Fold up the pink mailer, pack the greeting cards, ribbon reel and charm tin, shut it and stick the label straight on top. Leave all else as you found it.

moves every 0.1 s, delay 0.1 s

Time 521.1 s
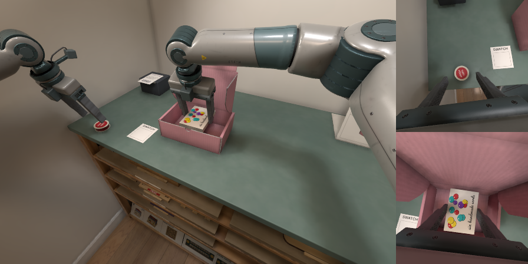C541 R502595374512595528591500459088e572526321 L405592375513595528591499459087e348550289 E512540

R501519498
R501514498
R501510498
R501508499
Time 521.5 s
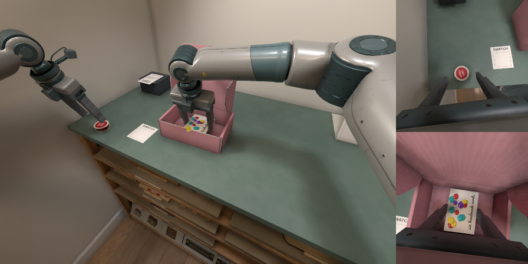C541 R502602373512595528592500460088e572529322 L405592375513595528591499459087e348550289 E512540

R501506499
hold
R500501499500500500514
hold
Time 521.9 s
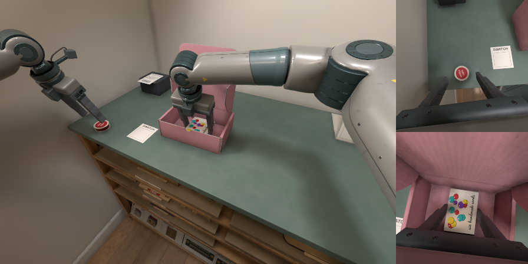C541 R502604373512595528592500460090e572530322 L405592375513595528591499459087e348550289 E512540

hold
hold
hold
hold
R500480494
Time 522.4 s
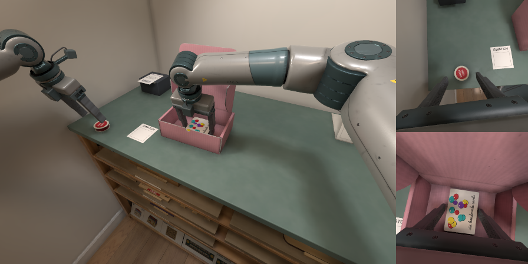C541 R502604373512595528592500460102e572530322 L405592375513595528591499459087e348550289 E512540

R500462489
R502449483
R505447479
R507447477
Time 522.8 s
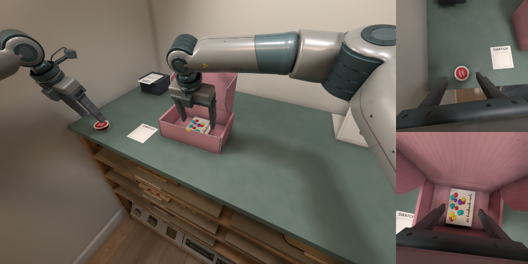C541 R502590369512595528592500460102e574522319 L405592375513595528591499459087e349550289 E512540

R511450476500500501500
R522462473501500505500
R535476471503500509500
R545486470503500512500e573499479
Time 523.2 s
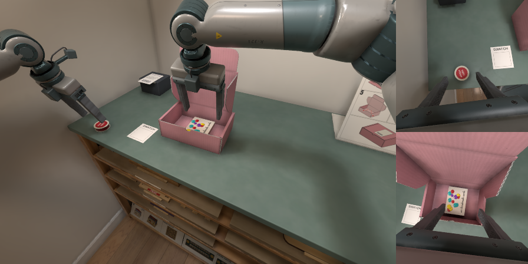C541 R509576361508595530592505460102e585514314 L405592376514595528591499459087e349550289 E512540

R548489470503500514500e577505475
R548490470503500515500e578509470
R547491470503500514500
R548491469503500514500
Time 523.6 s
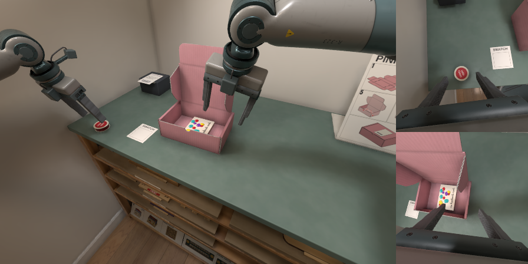C541 R524573351492594534589522461102e612516305 L404592376513595528591499459087e348550289 E512540

R546492471503500513500
R533494479502500510500
hold
hold
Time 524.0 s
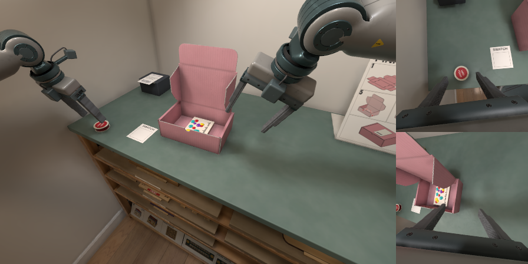C540 R536571344480591537586535462102e629521294 L404592376513595528591499459087e348550289 E512540

hold
hold
hold
R502499498
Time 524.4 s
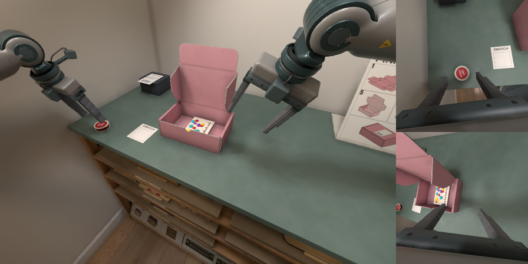C540 R536571344480591537586534462102e630522294 L404592376513595528591499459087e348550289 E512540

hold
R502499498
hold
hold
hold
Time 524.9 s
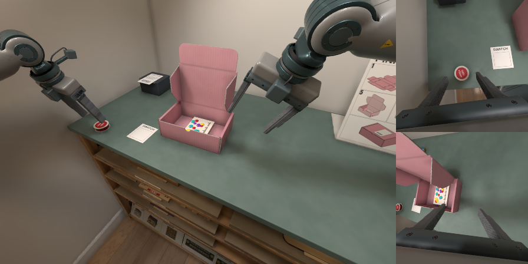C540 R537571343480591537586534462102e630522293 L404592376513595528591499459087e348550289 E512540

R501499499
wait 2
L503512503
L505524507
L505529509
L505524508
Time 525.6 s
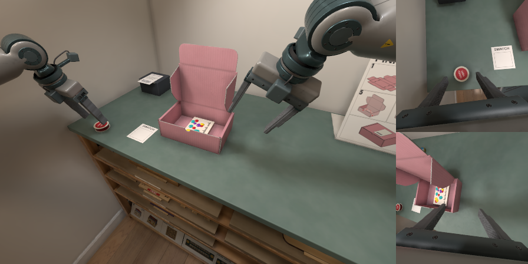C540 R537571344480591537586534462102e630522294 L405597377513595528591499459087e349552290 E512540

L504516505
L503511503
L502508502
L502507502
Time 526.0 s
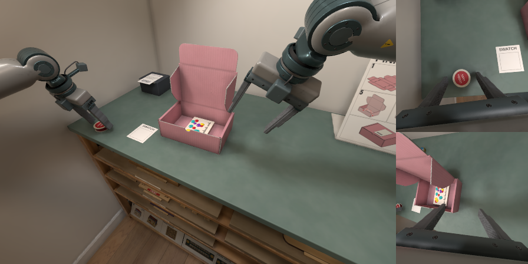C540 R537571343480591537586534462102e630522293 L406603379513595528591499459087e349553291 E512540

hold
hold
hold
L500499499500500500493
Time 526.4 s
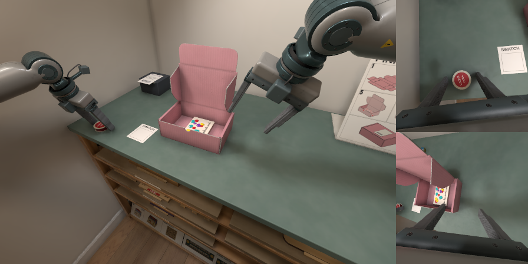C540 R537571343480591537586534462102e630522293 L406605380513595528591499459087e349553292 E512540

hold
L501499499500500500493
hold
L501498499500500501493
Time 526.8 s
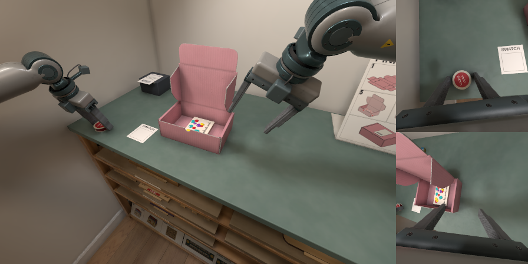C540 R537571343480591537586534462102e630522293 L406605380513595528591499459072e349553292 E512540

hold
L501498499500500500493
hold
L500499498500500500493
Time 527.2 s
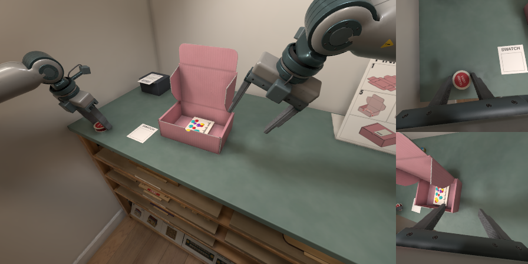C540 R537571343480591537586534462102e630522293 L407605380513595528591499459058e349553292 E512540

hold
L500499499500500500493
L501499499
hold
L501499499501500500504
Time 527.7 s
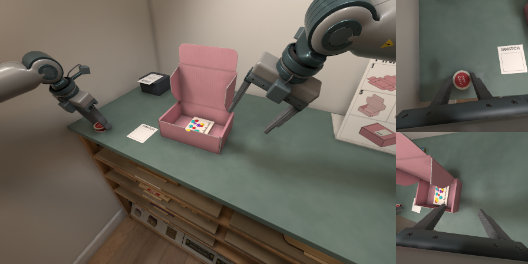C540 R537571343480591537586534462102e630522293 L406605380513595528591499459055e349553292 E512540

hold
hold
L501499499500500500500
hold
hold
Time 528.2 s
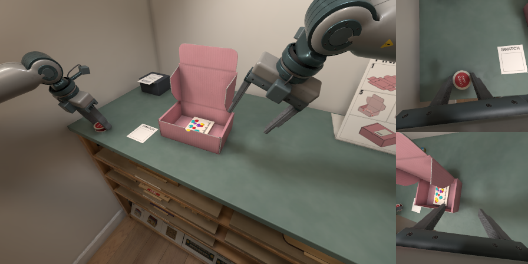C540 R537571343480591537586534462102e630522294 L406605380513595528591500459055e349553292 E512540

hold
hold
L501478499500500500490
L502457499
L507441498
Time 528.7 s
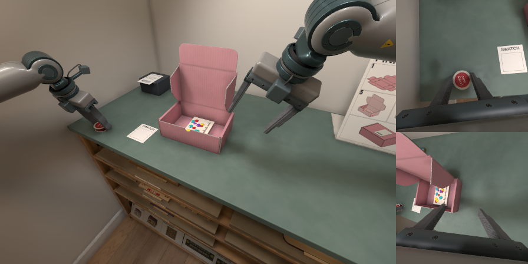C541 R537571343480591537586534462102e631522293 L407602380513595528591499459055e350552292 E512540

L516441497
L532454495e515482523
L546469494
L557483492
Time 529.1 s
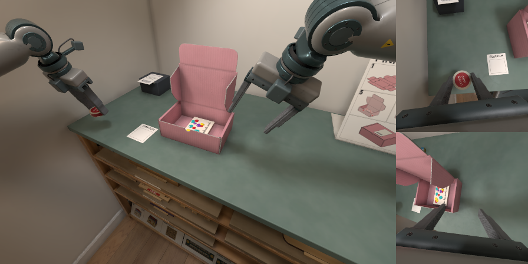C540 R537571343480591537586534462102e630522294 L413584379513595528591499459054e354546299 E512540

L562491491
L563496491
L563497491
L564497491e532489535
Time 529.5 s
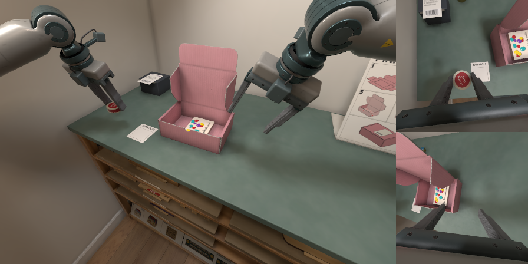C540 R537571343480591537586534462102e630521293 L434581377512595528591500460054e362543310 E512540

L564496491e535488535
L564496491e538488535
L564497490e541490535
L564497490e544489534
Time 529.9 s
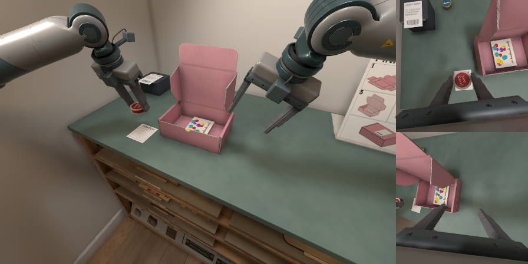C541 R536571343480591537586534462102e630521293 L455580374513595528591500460054e375539322 E512540

L563497491e546487532
L563497493e549489531
L563498496e552491530
L563501503e555494529
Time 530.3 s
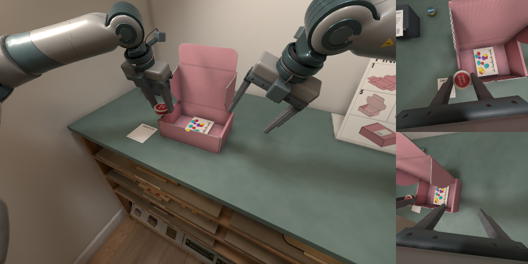C541 R536570343480591537586534462102e630521293 L477580372513595528591500460054e391535333 E512540

L562503511
L559505519
L554506523501499499500
L537505518
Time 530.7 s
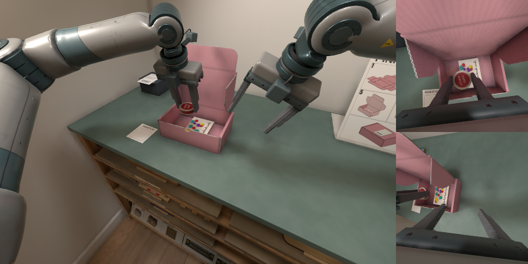C541 R536571343480591537586534462102e630521293 L498581376513595527591500459054e410534342 E512540

hold
hold
hold
hold
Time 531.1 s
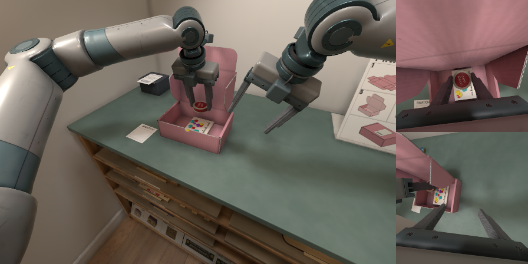C541 R536571343480591537586534462102e630521293 L504582380513595528592499460054e414534343 E512540

hold
hold
hold
hold
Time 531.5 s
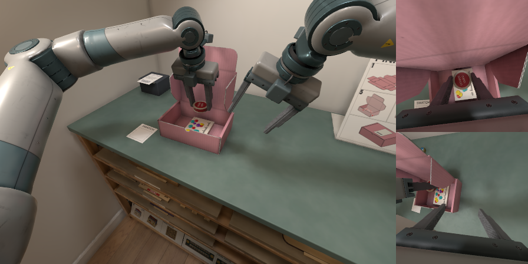C541 R536571343480591537586534462102e630521293 L504582380513595528592499460054e414534343 E512540

hold
L499517500500500501500
L498534500
L498541500500501501500
L498534499
L499524499e498511501
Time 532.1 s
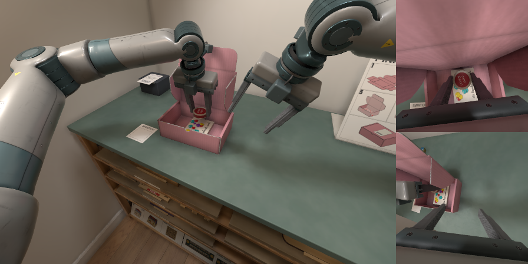C541 R536571343480591537586534462102e630521293 L504593380512595528592500460054e413541344 E512540

L500516498e500507501
L500511498
L499509499
L499506500
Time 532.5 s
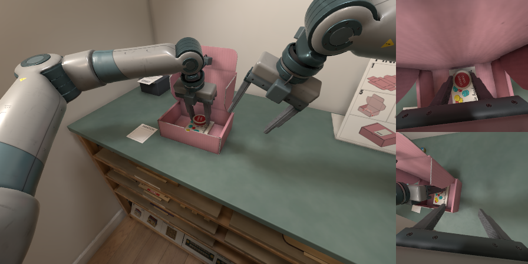C541 R536571343480591537586534462102e630521293 L504599380512595528591500459054e413543344 E512540

L500503500500500500514
L500500499
hold
hold
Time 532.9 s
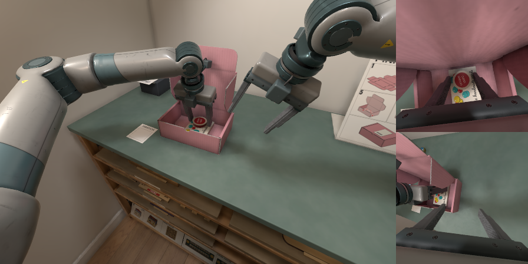C541 R536571343480591537586534462102e630522293 L504600380512595528591500459068e413543344 E512540

hold
hold
L496481494
L491464488
L484453481
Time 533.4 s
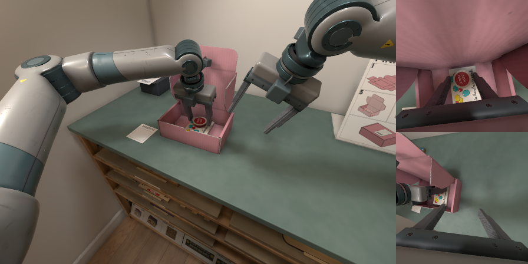C541 R536571343480591537586534462102e630521293 L503595379512595528591500459068e411541343 E512540

L477454475
L472457472
L468461474
L459471487500500500500e466488482
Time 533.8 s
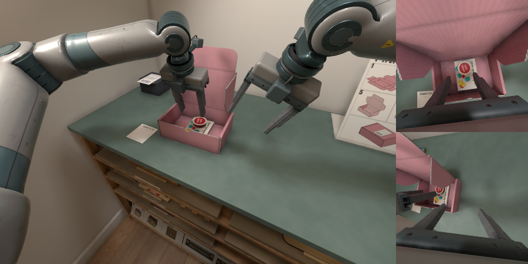C541 R536571343480591537586535462102e630522293 L494580371513595529591500459068e403534339 E512540

L451482503501500500500e458497479
L444490514502499499500
L442494518503500499500
L441494519504500499500
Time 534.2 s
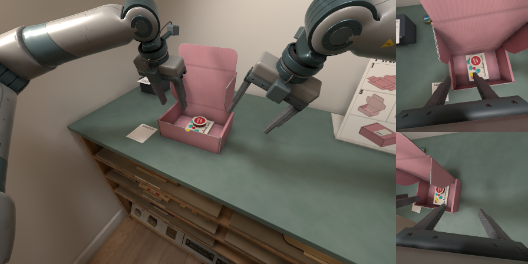C541 R536571343480591537586535462102e630521293 L476575373514594531591500460068e388534331 E512540

L442494520504500499500
L445494525504500498500
L450495531505499498500e471509478
L464497541505499498500
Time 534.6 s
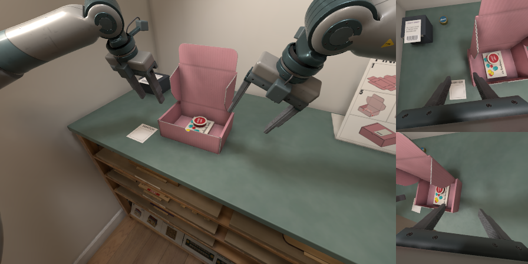C540 R536571343480591537586534462102e630521293 L457574382516592535591500459068e375538322 E512540

L479499550505500499500
L496501556505500499500
L509502558505500499500
L516503558505499499500
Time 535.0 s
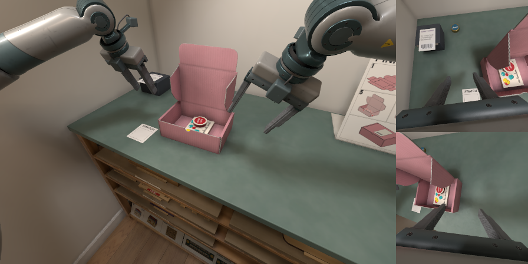C541 R537571343480591537586534462102e630521293 L453574400518590539591500459068e377540324 E512540

L520503558506500498500e533503525
L522504557506500498500e536501525
L525505556506500498500
L527506555506499498500
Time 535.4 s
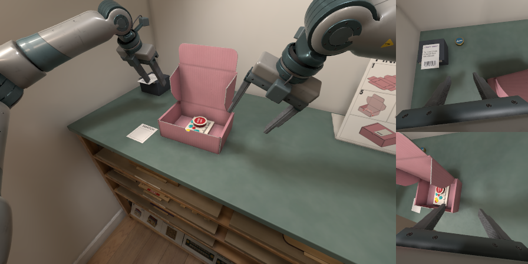C541 R536571343480591537586534462102e630521293 L459576420520588544591500459068e388540333 E512540

L530506554506499498500
L531506553506499498500
L532508552506500498500
L532513550506500498500e552508521
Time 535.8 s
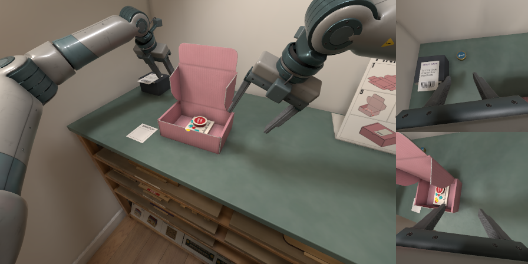C541 R536570343480591537586534462102e630521293 L469578439522585549592500460068e403542341 E512540

L530521548506500498500e551511519
L525532541
L520539533504500499500
L513532520
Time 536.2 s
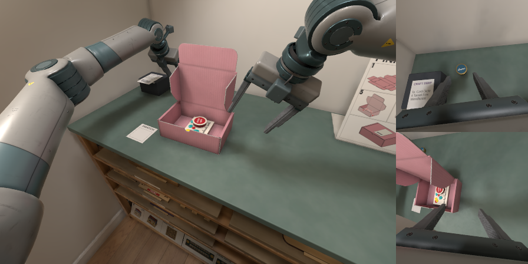C541 R536571343480591537586534462102e630521293 L477589454523582552591500459068e418547346 E512540

hold
hold
hold
hold
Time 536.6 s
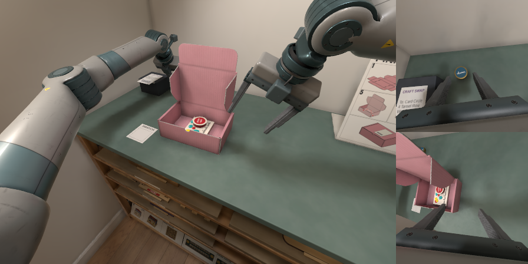C541 R536571343480591537586534462102e630521293 L479593457523581553591500459068e421550347 E512540

hold
hold
L501499498
hold
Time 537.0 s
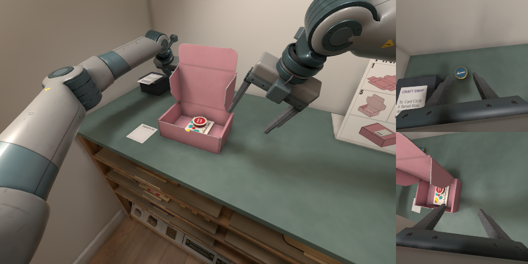C541 R536571343480591537586534462102e630521293 L479593457523581553591500460068e421550347 E512540

L501499497
hold
hold
hold
L503510507
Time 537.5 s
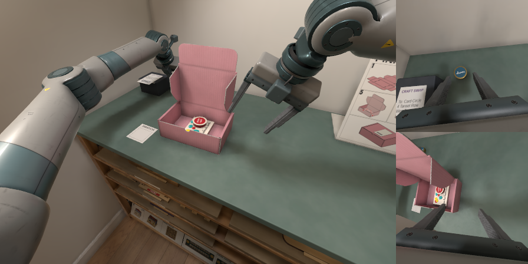C541 R536571343480591537586534462102e630521293 L479593456523581553591500460068e421550347 E512540

L505520515
L507525518
L505521516
L503514511501499500500
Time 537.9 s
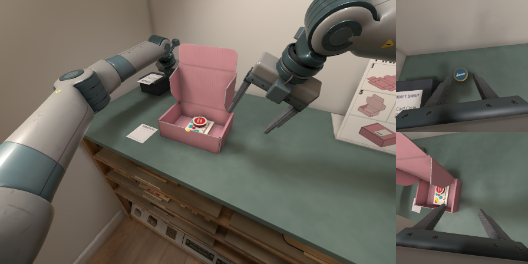C541 R536571343480591537586534462102e630521293 L480600461524581553591500459068e429554348 E512540

L502509507
L502506504
L501505503
L501503502
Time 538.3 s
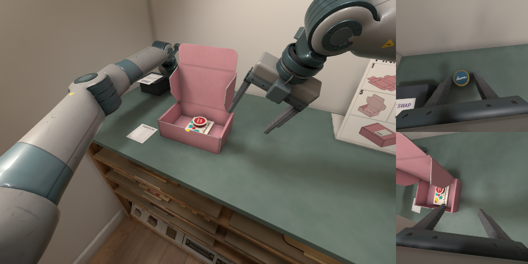C541 R536571343480591537586534462102e630521293 L481604465523581554592500460068e434555349 E512540

hold
hold
L500499498500500500493
hold
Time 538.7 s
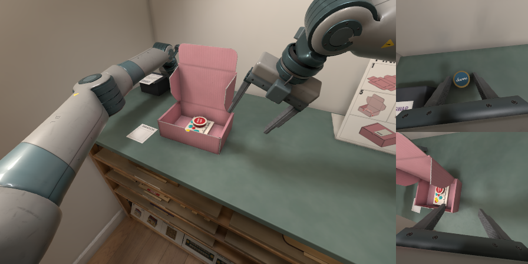C541 R536571343480591537586534462102e630521293 L482604465523581554592500460068e435555349 E512540

hold
L500498498500500500493
hold
L499498498501500500493
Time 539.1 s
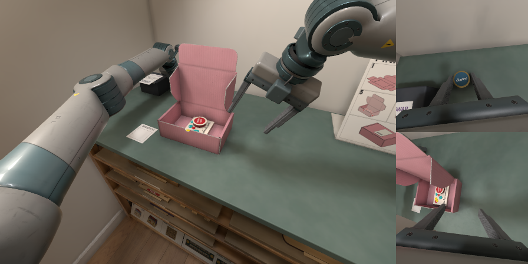C541 R536571343480591537586534462102e630521293 L482604465523581553592500460054e435555349 E512540

hold
L499499498500500500493
L500499497500500500500
hold
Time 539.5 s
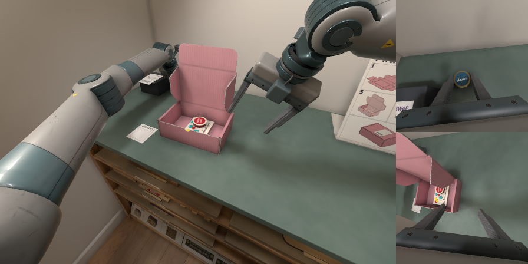C541 R536571343480591537586534462102e630521293 L481604465523581554592500460050e435556349 E512540

hold
L500499498
hold
hold
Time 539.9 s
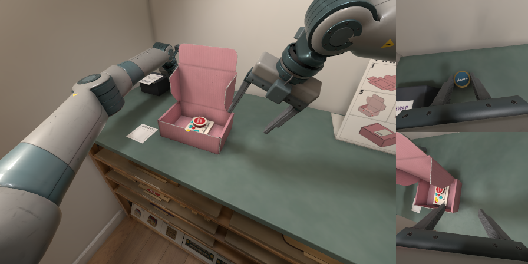C541 R536571343480591537586534462102e630521293 L482604465523581554592500460050e435556349 E512540

L500478498500500500490
L500457498
L498441493
L495441484e489469497
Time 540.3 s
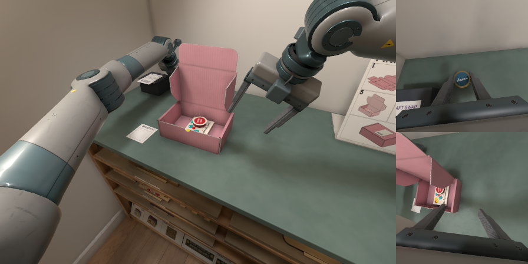C541 R536571343480591537586534462102e630521293 L482594465523581554592500460049e435550349 E512540

L490454474
L485470464
L482484455
L479492447
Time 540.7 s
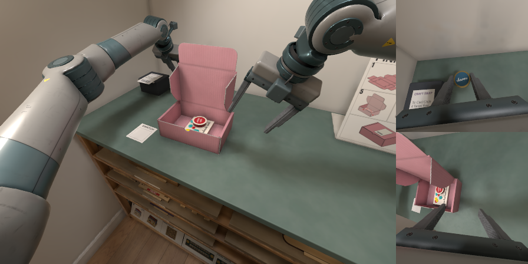C541 R536570343480591537586535462102e630521293 L477581455523581555592501460049e419544346 E512540

L478495442
L477497440e440501477
L477498440
L477498440
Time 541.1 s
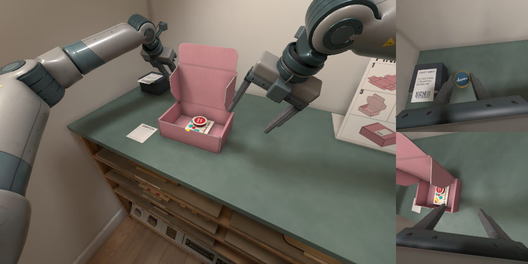C541 R536570343480591537586534462102e630521293 L470580435523580555592501460049e397544338 E512540

L478498440
L478498440
L478497440e458501471
L477498440e460501470
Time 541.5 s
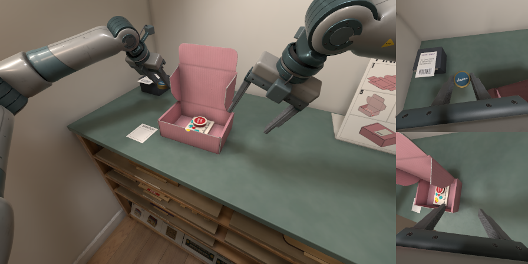C541 R536571343480591537586534462102e630521293 L462579415523580555592501460049e381545328 E512540

L478497439e462501469
L480498439e465501469
L489498440
L505498443
